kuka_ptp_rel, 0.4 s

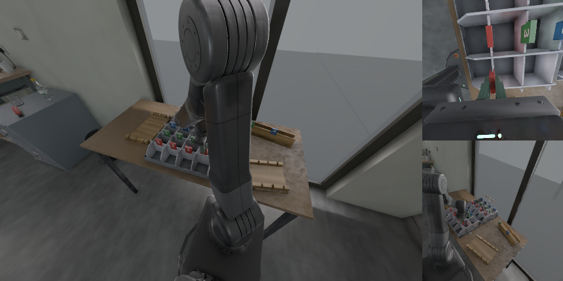R joints -48 23 111 0 46 -42, 340 217 132, 0 0 -100, 100 1 0, 10. Torso joints 448. Base. Head 19 46. Camera -93 27 690, 66 23 -72, 33 -95 0

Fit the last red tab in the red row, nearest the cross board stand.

PTP_REL {A1 0.17, A2 0.19, A3 -0.16, A4 0.00, A5 -0.03, A6 -0.17}
GRIP(0.0)
